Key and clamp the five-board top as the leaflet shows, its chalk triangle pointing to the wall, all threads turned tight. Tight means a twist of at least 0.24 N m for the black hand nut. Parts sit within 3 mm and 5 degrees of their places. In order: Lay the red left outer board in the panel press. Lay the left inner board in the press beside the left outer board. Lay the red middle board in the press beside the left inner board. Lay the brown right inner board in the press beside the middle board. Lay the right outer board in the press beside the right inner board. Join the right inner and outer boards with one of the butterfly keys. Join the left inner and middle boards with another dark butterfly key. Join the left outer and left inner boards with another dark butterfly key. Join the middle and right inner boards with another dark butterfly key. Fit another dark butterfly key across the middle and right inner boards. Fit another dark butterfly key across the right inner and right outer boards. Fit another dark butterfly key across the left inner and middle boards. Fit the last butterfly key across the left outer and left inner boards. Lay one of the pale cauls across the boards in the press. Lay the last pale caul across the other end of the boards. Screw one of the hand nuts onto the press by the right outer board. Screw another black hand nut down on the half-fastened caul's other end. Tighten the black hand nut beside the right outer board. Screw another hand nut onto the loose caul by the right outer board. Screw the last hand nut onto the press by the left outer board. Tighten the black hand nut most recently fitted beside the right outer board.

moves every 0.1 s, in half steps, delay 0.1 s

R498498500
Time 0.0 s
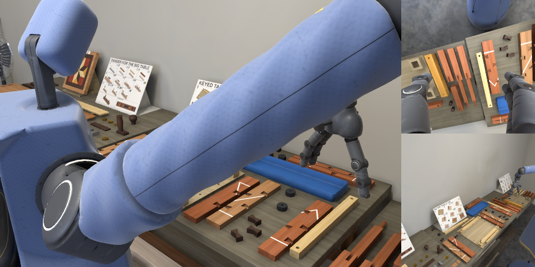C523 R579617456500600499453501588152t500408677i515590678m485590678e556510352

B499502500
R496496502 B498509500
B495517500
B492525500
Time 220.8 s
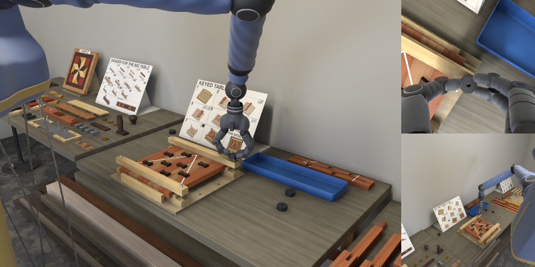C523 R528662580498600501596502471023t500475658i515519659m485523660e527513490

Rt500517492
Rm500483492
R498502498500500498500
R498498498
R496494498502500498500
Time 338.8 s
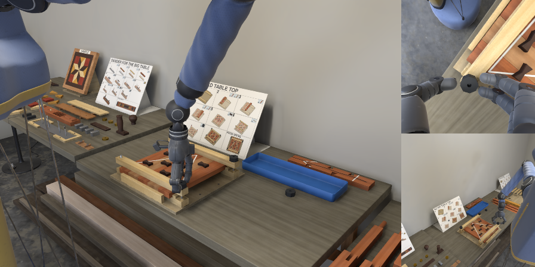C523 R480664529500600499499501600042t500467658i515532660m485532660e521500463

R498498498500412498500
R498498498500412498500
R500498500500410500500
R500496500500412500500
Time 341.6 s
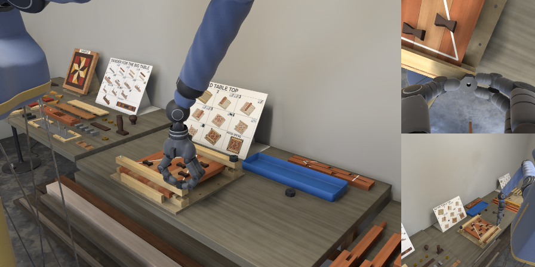C523 R480664530500600501590500457025t500474658i515522659m485522660e522500464

R496496500500500498500t500510495i500491496m500490495
Rt500512494i500489495m500488494
Rt500513493i500488494m500487493
R496496500500512502500t500514493i500487494m500486493
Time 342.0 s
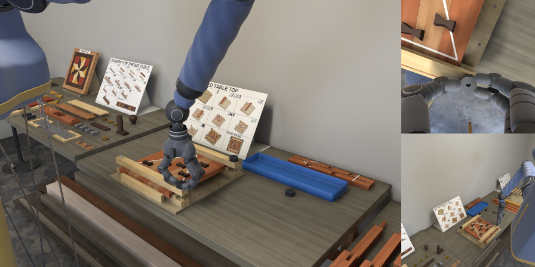C523 R480664530501600501590499457024t500475657i515521659m485522660e522500464

R498496500500546502500
R498496500500576500500
R498496502500590500500e498502490
R498496500502590502500
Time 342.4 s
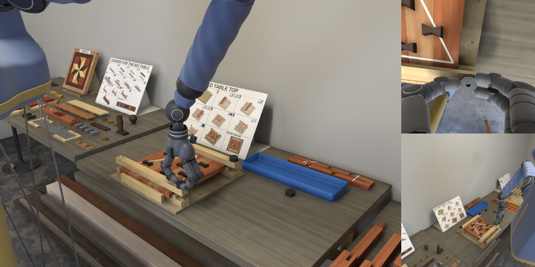C523 R480664530501600500567499425024t500475657i515521659m485522660e522501464

R500496500502600500500
R500496500500594500500
R500496500502590500500
R500496500502590500500
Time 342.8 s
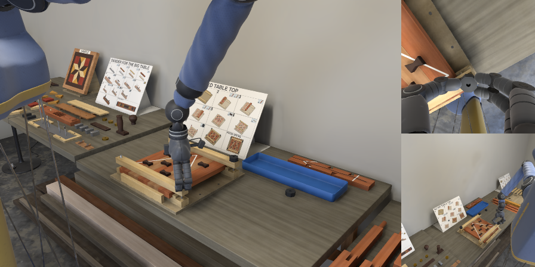C523 R480664529501600500502500400024t500475657i515521659m485522660e522501464

R500498500502590500500
R500496498502588500500
R500496498502588500500
R500496498502588500500
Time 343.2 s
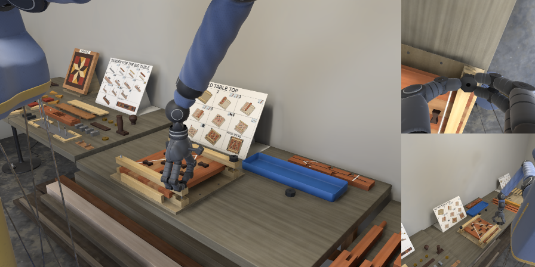C523 R480664529501600500438500422024t500475657i515521659m485522660e522501464

R500496498502588500500
R500498498500590500500
R500496496500590498500
R500496496500590498500
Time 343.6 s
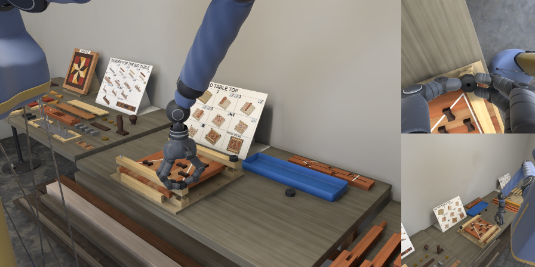C523 R480664529500600499402500479024t500475657i515521660m485522660e522501464

R500496496502590498500
R498496496502590498500
R498496496500590500500
R498496496500588500500
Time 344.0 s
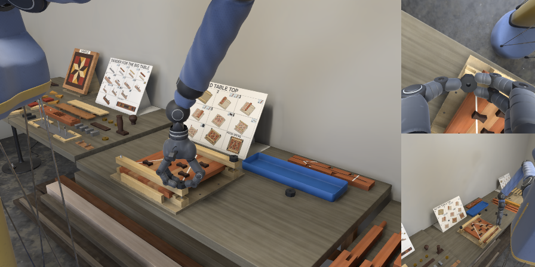C523 R480664529500600500412500547024t500475657i515521660m485522660e522500464

R498496496500588498500
R498496496500588498500
R496496496500590500500
R496496496498588500500
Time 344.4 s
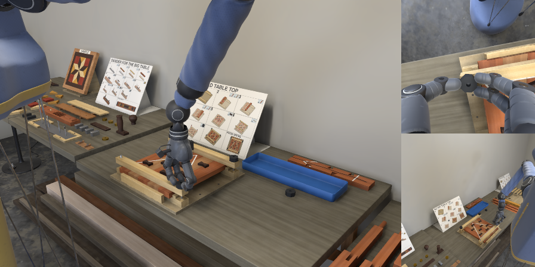C523 R480664529500600500462500592024t500475657i515521660m485522660e522500464

R496496496498590500500i500486493m500485492
R496496498500588500500
R496496498500588500500
R496496498498588500500
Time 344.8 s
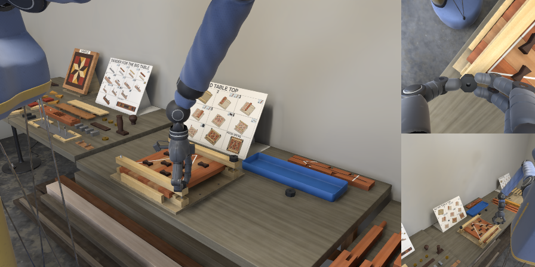C523 R480664529500600501530500596024t500475657i515521660m485522660e522500464

R496496498498590500500
R496496498500590500500t500509496i500491496m500490495
R496496500500588500500t500502499i500498499m500497499
R496496500500578500500t500499500i500501500m500501500
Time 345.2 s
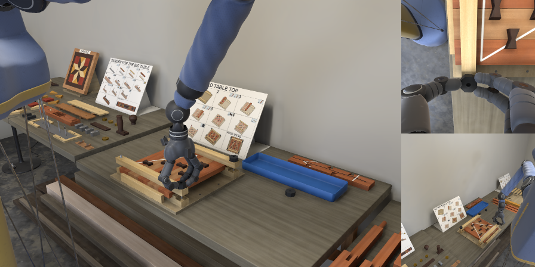C523 R480664529500600501584499555024t500475657i515521660m485522660e522500464

R496496500500542500500t500498500i500503500m500503500
R496498500500512500500t500496500i500504500m500504500
Rt500494500i500506500m500506500e494506486
Rt500494501i500508500m500508500
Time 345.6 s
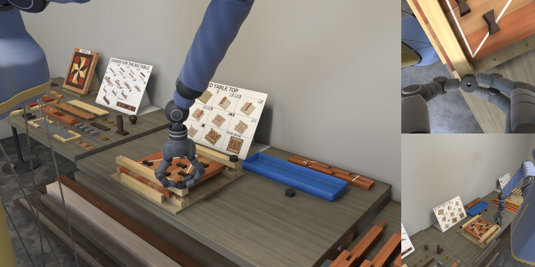C523 R480664529501600501596499529031t500472657i515525660m485526660e522500464

Ri500506500m500505500
R498496498
hold
R498498498498488500500
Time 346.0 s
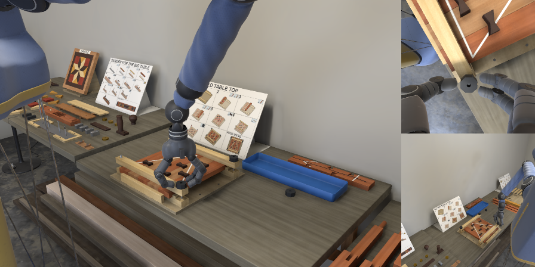C523 R480664530501600501596499530042t500467658i515531660m485532661e521501463

R498498498500452500500
R496498498500420500500
R496498496500408500500
R498498498500406500500
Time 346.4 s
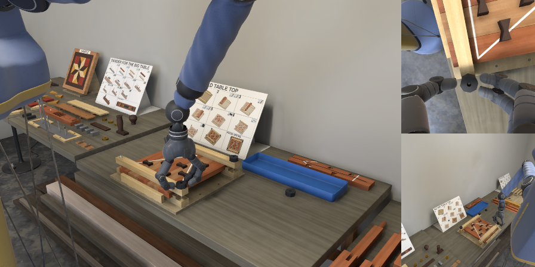C523 R479664529500600500574500567042t500467658i515532660m485532661e521501463

R500496496500408500500
R500496498500408500500
R498498500500408498500
R498498498500406498500
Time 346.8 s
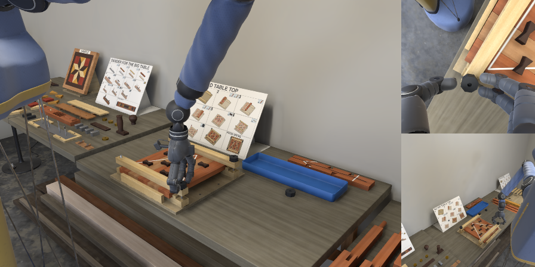C523 R480664529500600500511500599042t500467658i515532660m485532661e521501463

R500498498500406500500
R500496498500406500500
R498496498500406498500
R498498498500408498500
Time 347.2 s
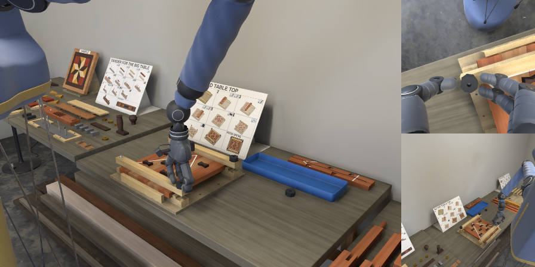C523 R480664529500600500442500581042t500467658i515532660m485532661e521500463

R500498500500408500500
R500498502500406500500
R500498500500406498500
R498496500500408498500
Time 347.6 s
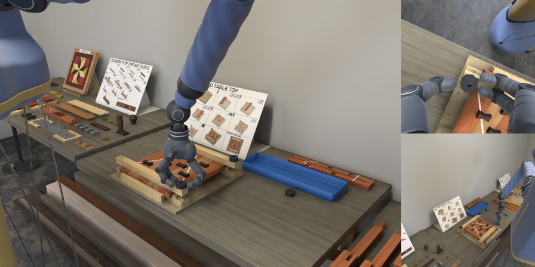C523 R481665529500600500403501522042t500467658i515532660m485532661e522500464

R498496500500408500500
R498498500500406500500
R498498500500406498500
R498498502500406498500t500508500i500494500m500494499
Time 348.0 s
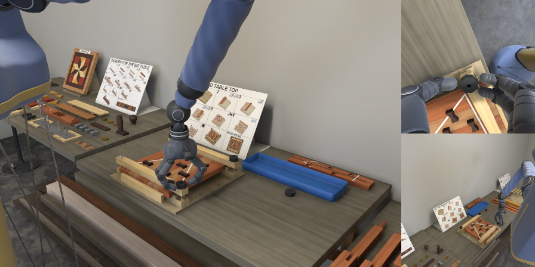C523 R481665529501600500412501452042t500467658i515532660m485532661e522500464

R498496502500406500500t500509500i500491500m500491499
R496496500500420500500t500507498i500496499m500495498
R496498498500458498500t500502500i500497500m500497500
R496498498500488498500t500496500i500495500m500500501
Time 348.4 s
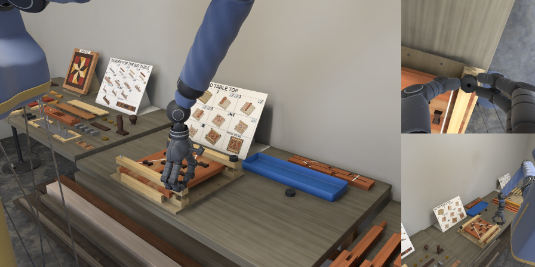C523 R481664529501600500458501409029t500474658i515525660m485525659e522500465

Ri500496501m500501501
Ri500495500
R498498500500512500500t500508498i500496498m500494498
R500498500500548500500t500516494i500491495m500488495
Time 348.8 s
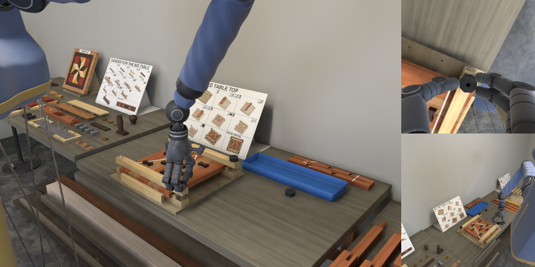C523 R481664529501600500457501410029t500472658i515521660m485525660e522500465

R500496500500580500500t500520491i500487493m500484493
R498496498500590500500m500485493
R498496498502594500500t500517491i500485492m500483493
R498496498502594500500
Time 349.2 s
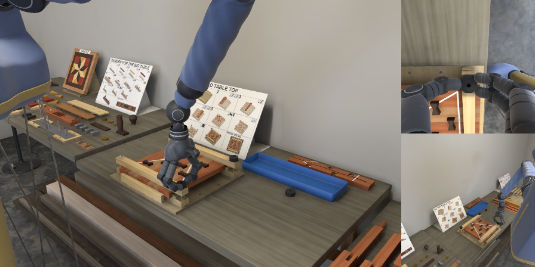C523 R481665529501600499415500448024t500476658i515521660m485524660e522500465

R498496498500592500500
R498496498500592498500m500483492
R498496498500592498500
R498496498500592498500
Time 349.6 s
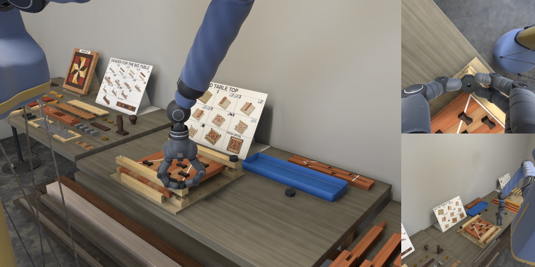C523 R480665529500600500402500518024t500476658i515521660m485524660e522500465

R498496498500592498500
R498496498500592500500
R498496498500592500500
R496496498500592498500
